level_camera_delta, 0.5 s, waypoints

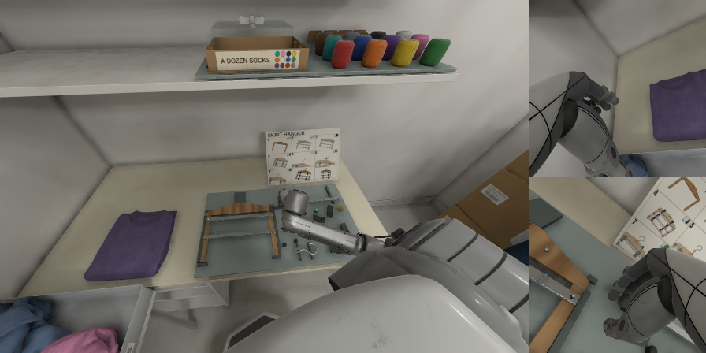R 86 705 472, 0 100 0, -9 0 100, 25, tips 15 30 134, 26 71 136, 7 71 135, -11 43 71. L -606 364 93, 0 100 0, 48 0 -88, 104, tips 9 10 133, 25 -112 135, 6 -113 135, -11 -113 131. Base. Head -29 46. Camera 1535, 0 72 70, 100 0 0

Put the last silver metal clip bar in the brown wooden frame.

R650504578500500500500t500500500i500500500m500499500r500500500 L501499500 B500500500
